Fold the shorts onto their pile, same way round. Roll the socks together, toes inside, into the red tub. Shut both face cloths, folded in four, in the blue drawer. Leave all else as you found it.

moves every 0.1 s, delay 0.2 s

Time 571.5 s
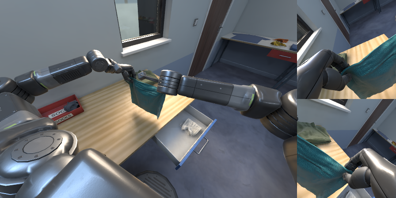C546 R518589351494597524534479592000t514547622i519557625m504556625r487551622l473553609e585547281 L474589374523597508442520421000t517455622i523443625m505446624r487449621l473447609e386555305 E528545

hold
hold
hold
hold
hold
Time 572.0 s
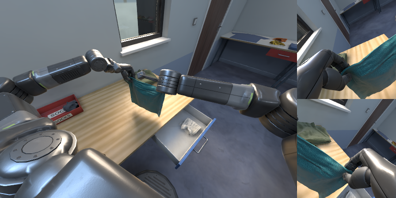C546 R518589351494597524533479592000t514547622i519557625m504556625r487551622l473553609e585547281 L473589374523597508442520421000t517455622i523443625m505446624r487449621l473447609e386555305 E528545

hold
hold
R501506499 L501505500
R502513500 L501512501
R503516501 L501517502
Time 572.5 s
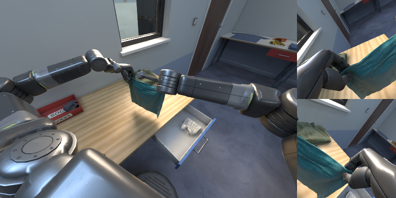C546 R518589351494597524533479592000t514547622i519557625m504556625r487551622l473553609e585547281 L473589374523597508442520421000t517455622i523443625m505446624r487449621l473447609e386555305 E528545

R503515502 L502516502
R504516504 L503515504501500500500
R505515505501500500500 L504515505
R506515508e500506500 L505515508
R506514510501500500500 L507514510501500499500
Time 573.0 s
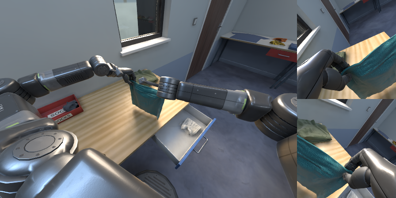C546 R519597352494597524533479592000t514547622i519557625m504556625r487551622l473553609e585552281 L474597376523597508442520421000t517455622i523443625m505446624r487449621l473447609e386556306 E528545

R506513511 L507513511
R507513511501500500500 L507513511
R507511511 L507511511501500500500
R507510511502500499500 L507510510502500499500
R507509511 L507508511
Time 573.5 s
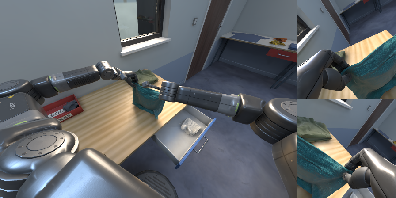C546 R522605358494597525533478592000t514547622i519557625m504556625r487551622l473553609e585556281 L477605382524597509442522421000t517455622i523443625m505446624r487449621l473447609e390560310 E528545

R507508511 L508508511
R508507512501500500500 L508507512501500499500
R508508512502500500500e498517500 L508508512502500499500e509504509
R508508512e497524499 L507508512
R507508512502500499500e496524498 L508507512
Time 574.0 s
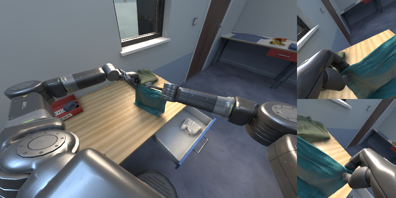C546 R525610365495596527533476591000t514547622i519557625m504556625r487551622l473553609e584559282 L481610388525596510443524422000t517455622i523443625m505446624r487449621l473447609e394564314 E528545

R507507512 L507507512501500499500
R507509511 L507509512502500499500
R508508512502500500500 L507509512
R508508512 L508508512
R508509512 L508508511501500499500
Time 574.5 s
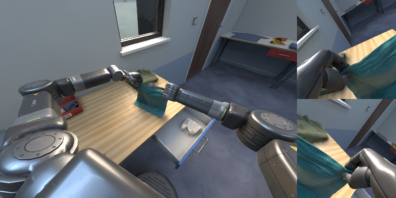C546 R529615372496596529533474591000t514547622i519557625m504556625r487551622l473553609e582568281 L484615396527595513443527422000t517455622i523443625m505446624r487449621l473447609e400567319 E528545

R507509512501500500500 L508508511
R507509511502500499500 L507509511502500499500
R507508511 L507509512
R507509511 L507509511
R507509511501500500500 L507509511
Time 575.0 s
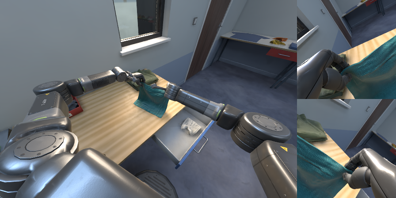C546 R533620378496595531533472590000t514547622i519557625m504556625r487551622l473553609e579571281 L488619402528595514443528423000t517455622i523443625m505446624r487449621l473447609e405570322 E528545

R507510511 L507509511501499500500
R507510511501500500500 L507510510
R507509510 L507509510501500499500
R507509510502500500500 L506510510
R506510510 L507510510
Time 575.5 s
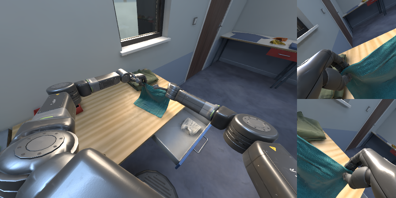C546 R536625385497595532532470590000t514547622i519557625m504556625r487551622l473553609e575574282 L491625408528595515444529423000t517455622i523443625m505446624r487449621l473447609e411574326 E528545

R506510509 L506509509501500500500
R504505505 L504505506
hold
hold
hold
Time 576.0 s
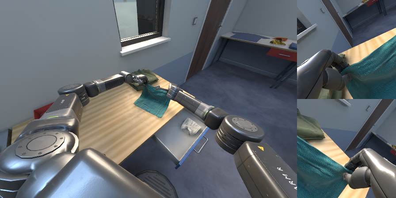C546 R539630390497594534532469589000t514547622i519557625m504556625r487551622l473553609e569576282 L494630414529594516444530423000t517455622i523443625m505446624r487449621l473447609e418577328 E528545

hold
L501498498
R500499499
hold
hold
hold
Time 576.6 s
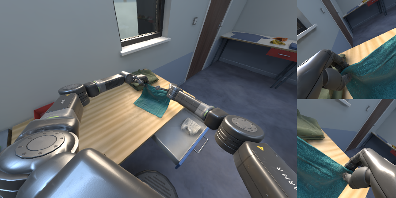C546 R539630390497594534532469589000t514547622i519557625m504556625r487551622l473553609e569576283 L494630414529594516444530423000t517455622i523443625m505446624r487449621l473447609e418577328 E528545

hold
R500502500500503500500 L502501504500503500500
R500505502500505500500 L503505510500505500500
R499506502500506500500 L503507510500506500500
R500505500500507499500 L501506506501506500500
R498504495501505499500 L499503499502505499500
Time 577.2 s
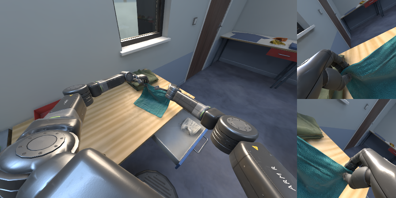C546 R539632391498594534536469588000t514547622i519557625m504556625r487551622l473553609e566577283 L495632417530594515440530426000t517455622i523443625m505446624r487449621l473447609e421579329 E528545

R495502490502502499500 L497501493502502499500
R493501486503500499500 L494500488502500499500
R491500483503500499500 L492500486502500499500
R490501482502500499500 L491501485502500498500
R490501482502500499500 L491501485502500498500
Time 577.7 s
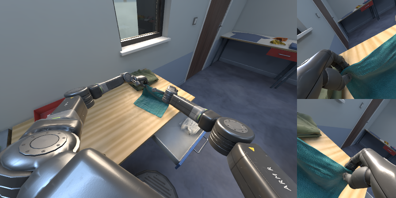C546 R536634388502593536540466585000t514547622i519557625m504556625r487551622l473553609e565579283 L493634415532593515437533430000t517455622i523443625m505446624r487449621l473447609e421582328 E528545

R490503483502500499500e505512494 L492501486502500498500
R492503485502500499500e503514494 L493501487
R493503487502500499500e501513494 L494502488501500499500
R493503488502500499500e500511495 L494503488502500498500
R493503488502500499500 L495503489502500498500
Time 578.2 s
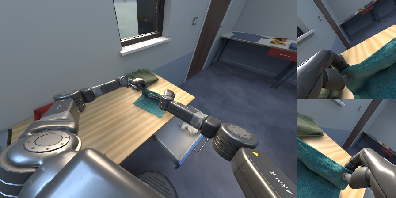C546 R532635380504592540540462584000t514547622i519557625m504556625r487551622l473553609e570584280 L489635409535592518438537431000t517455622i523443625m505446624r487449621l473447609e413582323 E528545

R493504487502500499500 L494504489502500498500
R493503488503500499500 L494502489
R493504488503500499500 L494504488502500499500
R493505488 L494504489502500499500
R494506488502500499500e497511494 L495505489502500498500
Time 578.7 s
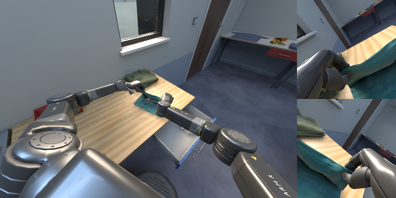C546 R528638375505590543539458582000t514547622i519557625m504556625r487551622l473553609e571588278 L486638404537590521440541432000t517455622i523443625m505446624r487449621l473447609e407583319 E528545

R494506489503500499500e496514493 L495505489502500498500
R494506488503500499500e496515492 L495506489502500498500
R494507488503500499500e496513494 L495506489502500498500
R493507488503500498500e495514492 L495507489502500498500
R493508489503500498500e493515492 L495507489503501498500
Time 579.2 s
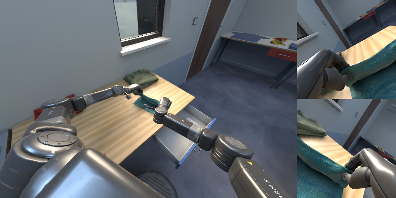C546 R525641370507588547538454580000t513547622i519557625m504556625r487551622l473553609e570595275 L482641400540588525441545433000t517455622i523443625m505446624r487449621l473447609e403586315 E528545

R493508489503500499500e493515491 L495507490503500498500
R494508490503500499500 L495508491502500498500l500501500
R495508490503500499500 L496508492502500498500
R496508492502500499500 L496508492502500498500
R497508493502500499500e494510493 L497507493502500498500
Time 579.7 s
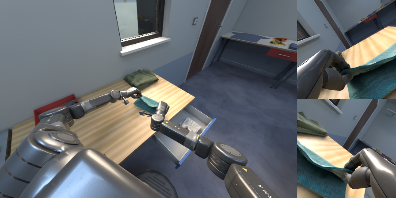C546 R521646365509585552537449578000t513547622i519557625m504556625r487551622l473553609e568602271 L480646395543586528442550435000t517455622i523443625m505446624r487449621l473447609e401593308 E528545

R497507494502500499500e493512492 L497507494502500498500
R497507494503500499500e493511492 L497507494502500499500
R498507495503500499500e494508494 L498507494502500499500
R499507495502500499500 L498506495502500498500
R499504497501500499500
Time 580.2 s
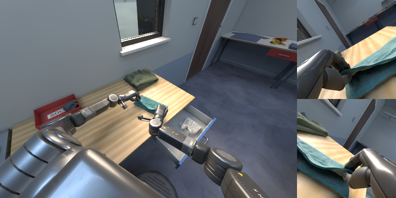C546 R519650362511583555536445575000t513547622i519557625m504556625r487551622l473553609e565607267 L478650392546583531444554437000t517455622i523443625m505446624r487449621l473448609e403602300 E528545

hold
R501499499
R501499499
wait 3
R501501498500501500500 L500501498500499501500
R502504496499502500500 L499504497
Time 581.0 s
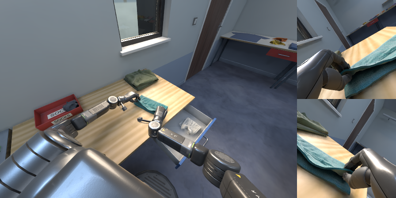C546 R519652362511582556536444575000t513547622i519557625m504556625r487551622l473553609e565608266 L477652392547582532445556438000t517455622i523443625m505446624r487449621l473448609e404605298 E528545

R502505495498502500500 L498505497499498502500
R502504496498502500500 L498504497499498502500
R501503497498502500500 L499501497499498502500
R500502497498502501500 L500501497499498502500t503473486
R500500498495501503500t504518491i501484494m501494497r500501500l500501500 L501499498496499504500t502481491i497515495m500506498r500499500l500498500
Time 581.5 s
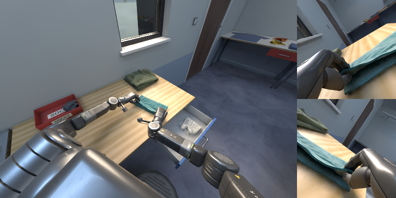C546 R520654360513583554538446575000t513547622i519557625m504556625r487551622l473553609e564609266 L476654391544584532445554436000t517455622i523443625m505446624r487449621l473448609e403604298 E528545

R500498499492500504500t503502499i501493498m500498500r500504500l500504500 L502498499494500506500t500496499i497506498m500501500r500495500l500495500
R501497500491500504500t501491502i501499499m500501500r500506500l500506500 L501497500493500506500t499507502i498501500m500497501r500493500l500494500
R501498499492500504500t500491503i500499500m500500501r500504500l500504500 L501498499492500506500t499507502i498502500m500498501r500496500l500496500
R500498499493500504500t501487503i500503500m500504500r500506500l500506500 L502498498493500506500t499511501i499498499m500494500r500494500l500494500
R500498498493500504500t501490501r500504500l500504500 L501498497493500506500t499509501i499497499
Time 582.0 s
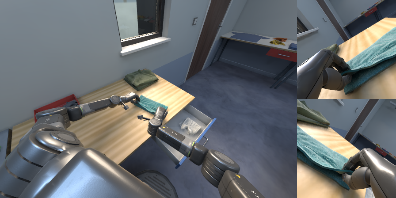C546 R519655360509590544541457580000t514542623i521557625m504557625r487556622l473558609e564608266 L476654390537589525442543431000t516459623i521443626m504444625r487444621l473443609e399592307 E528545

R500498498493500504500i500505500m500505500r500506500l500505500 L500499496493500505500t500506500i500495500r500495500l500495500
R500499497493500504500l500503500 L499499496493500505500i500496500m500497500r500496500l500496500
R499499497493500504500t500496500i500504500m500504500r500504500l500504500e501493506 L499500496494500506500t500504500i501495500m500496500r500495500l500495500
R499499497493500504500t499495500i500503500m500503500r500503500l500504500 L499499496494500506500t500503500
R499499498494500503500t499493500i500505500m500505500r500504500l500505500e501492506 L498498497495500505500t500505500i500495500m500495500r500496500l500495500
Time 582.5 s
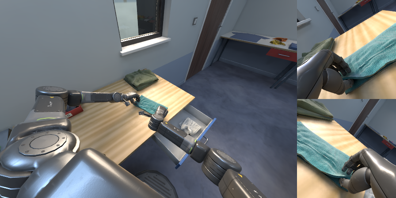C546 R519655358503595532544470585015t515531624i521562625m504562626r487563622l473564609e564607267 L476655389529595514439530426015t515468624i521439625m504438625r487438621l473436609e402573319 E528545

R499500497495500502500t499493500r500504500 L498499496496500504500t500504500r500497500
R498499496497500502500t500492500i500505500m500505500r500504500l500504500 L499499496497500503500t500505500i500495500m500495500r500495500l500495500
R498499495497500502500t500493500r500504500l500504500e500496503 L499499496498500503500t500504500
R498500496t500492500i500505500m500505500r500505500l500505500e500495504 L500499496498501502500t500506500i500495500m500495500r500495500l500495500
R499499497498500501500t500493500 L500498496498501502500t500506500
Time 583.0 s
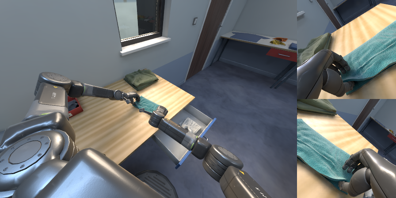C546 R518655357498597523545480587029t515524624i521568625m504568625r487568622l473570609e565604269 L474655388522597507438520424027t515474624i521432625m504432625r487431621l473429609e407562325 E528545

R499499497498500501500t500492500i500505500m500505500r500505500l500505500 L499499496498500502500t500508500i500495500m500495500r500495500l500495500
R500499497497500501500 L499498496498500502500t500508500
R500498497498500501500t500491500i500505500m500506500r500505500l500506500 L498497496t500509500i500495500m500495500r500495500l500495500
R501495497t499490500i500506500m500506500r500506500l500506500 L498494496t500511500i500494500m500494500r500494500l500494500
R502491497501500500500t499491500m500505500 L497490497t500510500
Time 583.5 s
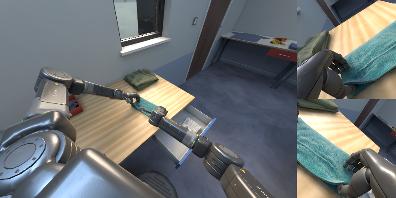C546 R517655356496598519546485588043t516516624i521574626m504574625r487575622l473577609e566603270 L473655387519598504437515424042t515482624i521426625m504426625r487425621l473423609e408559327 E528545

R502485497t500498500e506494503 L497485498501500500500t500504500
R502480497501500499500t500504501e509487507 L496479498501500499500t500497500
R503476497501500499500t500506501e511484508 L496475498501500499500
R504473496e510486507 L494472498
R503470496501500500500e509488505 L495469499501500499500t500498500
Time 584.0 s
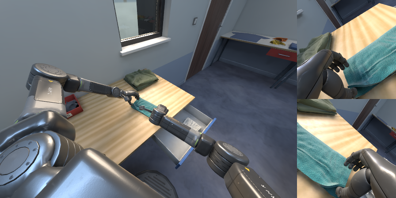C546 R518649355497598520545484588055t515510624i521580626m504580625r487580622l473582609e568600271 L471648386520598504437516424055t515490624i521420625m504420625r487420621l473417609e406554326 E528545

R503476496 L496475499
R502487498
hold
hold
R500499499 L501498499
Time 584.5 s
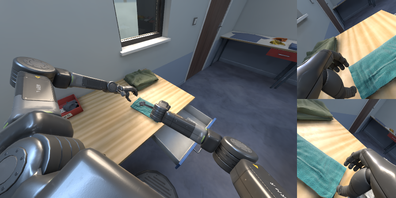C546 R519639354497598521546483587052t515513625i521580626m504580625r487580622l473582609e573596273 L469638387521598505437517424052t515487624i521420625m504420625r487420621l473417609e402547322 E528545

hold
hold
R511499490501501498500t500501500i500499500m500499500r500498500l500498500
R522499483502502497500t500507499i500496499m500498499
R528500479502503497500t500502500i500498500m500498500l499499500
R528501480502503497500t500505499i500497500m500498500l499499500
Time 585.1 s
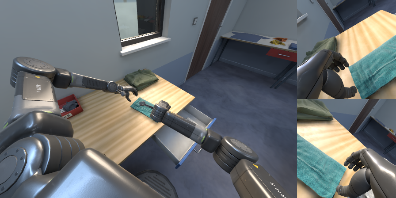C546 R520639353498598521546482587052t515513625i521580626m504580625r487580622l473582609e574596273 L469638387521598505437517424052t515487624i521420625m504420625r487420621l473417609e402547322 E528545

R527502481501503497500t500499500i500501500e521502489
R525502482501503497500e520500490
R524502484502504497500e518500489
R524502485502503497500
R523503486501503497500
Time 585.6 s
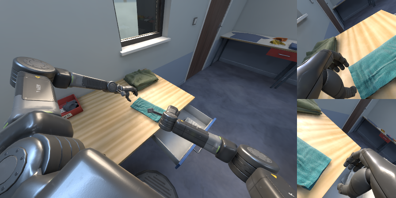C546 R534639344504597524549477584045t515517624i521577625m504577625r487579622l472580609e586598266 L469638387521598505437517424052t515487624i521420625m504420625r487420621l473417609e402547322 E528545

R522504487501503497500t500502500i500498500m500498500r500497500l500498500
R520504489501503497500t500504500m500499500
R519505490501503498500t501511499i499495500m500497500
R519508491501503498500t500501500i499500500m500499500
R519511491500503498500t500498500i500499500e509501492
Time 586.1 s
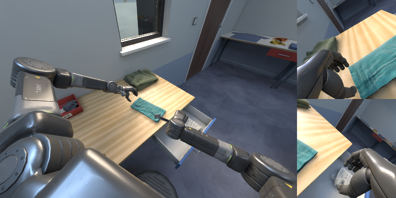C546 R545642338511596526552472581043t515518624i521577625m504576625r487577622l472579609e593599260 L469639387521598505437517424052t515487624i521420625m504420625r487420621l473417609e402547322 E528545

R519513492500504498500
R518514492501503499500
R518517492501503499500
R518519493501503498500
R517521494500503498500
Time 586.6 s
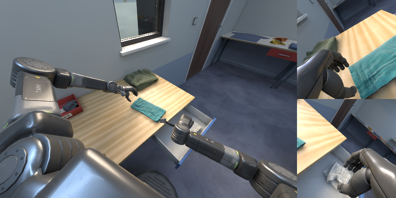C546 R555648334515595526556470577041t515519624i521575625m504575625r487576622l472578609e598601255 L469638387521598505437517424052t515487624i521420625m504420625r487420621l473417609e402547322 E528545

R516522496501503499500e501505494
R515524496501503499500e499505495
R515524497501503498500
R514525498500504498500
R512525499
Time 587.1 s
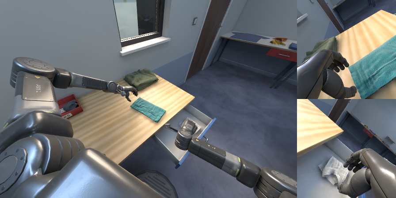C546 R564659331519594527559467574041t515519624i521575625m504575625r487576622l472578609e599604250 L469638387521598505437517424052t515487624i521420625m504420625r487420621l473417609e402547322 E528545

R508516499501502499500
hold
hold
hold
hold
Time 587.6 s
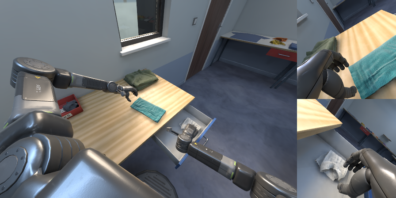C546 R569669331522594526561465571041t515519624i521575625m504575625r487576622l472578609e597607248 L469639387521598505437517424052t515487624i521420625m504420625r487420621l473417609e402547322 E528545

hold
R500498500
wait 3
R499506506500499500500t500497500i500502500m500502500r500502500l500502500
R497512513501497499500i500503500m500503500r500503500
R496515517502497499500t500496500i500504500m500504500r500504500l500504500
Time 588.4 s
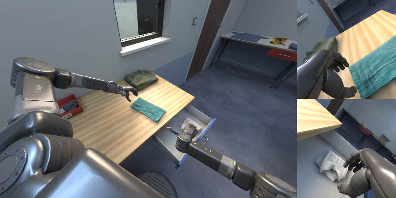C546 R569669331523594526561465571041t515519624i521575625m504575625r487576622l472578609e597607248 L469638387521598505437517424052t515487624i521420625m504420625r487420621l473417609e402547322 E528545

R497515516502497499500l500502500e486502511
R498514515502497499500t500496500i500504500m500504500r500504500l500504500
R498512514502497499500t500498500i500502500m500502500r500502500l500502500
R498512512502497499500t500495500i500505500m500504500r500504500l500504500
R499512510502497499500t500498500i500502500m500502500r500502500l500501500
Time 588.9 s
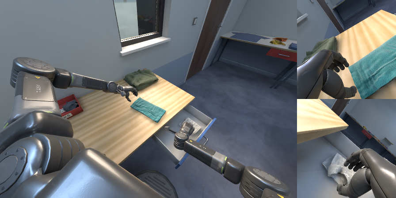C546 R567676339523593530557463573050t515514624i521579625m504580625r487580622l472582609e591608253 L469639387521598505437517424052t515487624i521420625m504420625r487420621l473417609e402547322 E528545

R501510509502497499500t500495500i500505500m500505500r500505500l500504500
R502509507501497499500t500498500i500502500m500502500r500502500l500501500
R502509506501498499500t500496500i500503500m500503500r500503500l500503500
R503509505
R503508504
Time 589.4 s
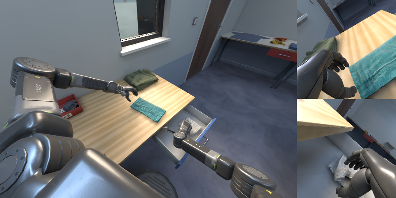C546 R567682345523591533553460575060t515509624i521585625m504585625r487586622l472588610e585610255 L469638387521598505437517424052t515487624i521420625m504420625r487420621l473417609e402547322 E528545

R502507504501499500500i500501500m500501500
R503507504
R503506504r500501500
R503504504501499499500
R504503504t500501500r501500500
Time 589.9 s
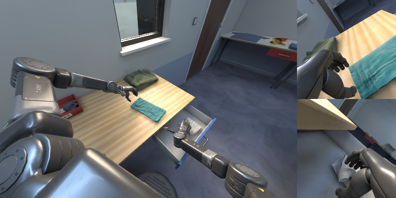C546 R568687348523591534551459575064t515507624i521586625m504586625r487587622l472589609e581611256 L469638387521598505437517424052t515487624i521420625m504420625r487420621l473417609e402547322 E528545

R504502504r500499500
R504501505i500499500r500498500l500499500
R505501506t501501500m500499500
R505501506t501502500i500498500m500498500r500498500
R506501506t501505500i500497500l500499500
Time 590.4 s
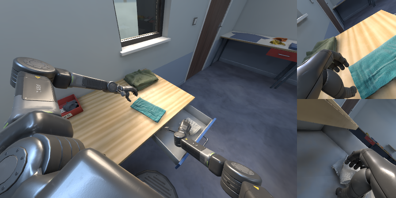C546 R570689351524591535550458575064t515508624i521586625m504586625r487587622l472589609e578611258 L469638387521598505437517424052t515487624i521420625m504420625r487420621l473417609e402547322 E528545

R506501506t500501500i500499500
R504500504
hold
hold
Rt500498501
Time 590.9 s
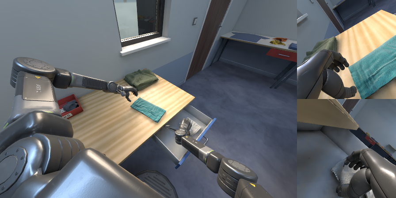C546 R572689354523591535550458576058t515511624i521584625m504585625r487585622l472587609e576611260 L469639387521598505437517424052t515487624i521420625m504420625r487420621l473417609e402547322 E528545

hold
Rt500501500i500499500r500495500l500495500
R501501498t500507500i500496501m500498500r500494500l500494500
R500501497t501517498i499491500m500496499
Rt502528495i499485499m500492499r500497500l500498500
R500498498t502526494i499485498m500490499r500496500l500496500
R500498498t502522493i500485497m500489499r500493500l500493500
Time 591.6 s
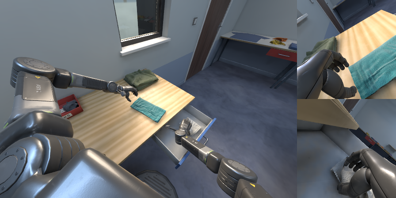C546 R572689354524591535550458575044t515521624i521578626m504582625r487579622l472581610e576611259 L469639387521598505437517424052t515487624i521420625m504420625r487420621l473417609e402547322 E528545

R500498498t501511497i500489498m500490499r500490500l500490500
R499498498t499500501i500495500r500491500l500491500
R499498497t499494504i500499501m500497501r500493500l500493500
Rt499493504m500498501r500494500l500494500e502498502
R500498498t499494503r500497500l500497500
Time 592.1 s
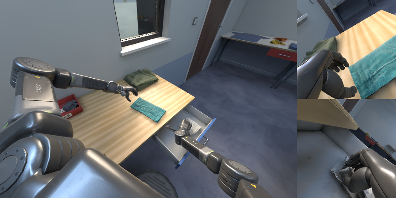C546 R571689353524591535550457575008t517543619i520563624m504568623r487568622l472570610e576611259 L469638387521598505437517424052t515487624i521420625m504420625r487420621l473417609e402547322 E528545

R499497498t499492502i500502500r500500499l500500499
Rt499494502i501503501m500501501r500500499l500500499
R500498498t499493502m500499501r500501500l500502500
R500498498t500498501i500498501m500496501r500498500l500499500
R499497497t501508498i500496499m500497499r500496500l500497500
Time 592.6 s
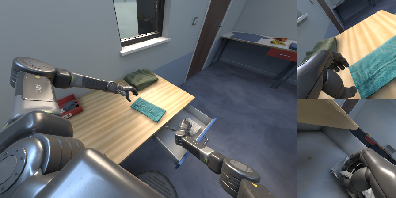C546 R571688353524591535550457575020t515531624i521566625m504567625r487565621l473567609e578610259 L469638387521598505437517424052t515487624i521420625m504420625r487420621l473417609e402547322 E528545

Rt502521493i499490497m500495498l500495500
R499498497t504531487i499485495m501492497r500496500l500496500
R499498497t503527487i499486495m501493497
R499498497m500494498
R499498497t503522489i500485495m500494498r500498500l500498500
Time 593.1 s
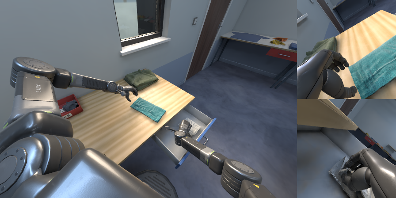C546 R570688352524590535550457575001t516544621i520560624m504560624r487560621l473562609e579610258 L469638387521598505437517424052t515487624i521420625m504420625r487420621l473417609e402547322 E528545

R499498497
R499498498t503523488i500484494r500498500l500498500
Ri499483494m500493498r500498500l500498500
Rt503524488
R500497500500499500500
R501495500500498501500t503525487i500482493m501493497r500498500l500499500
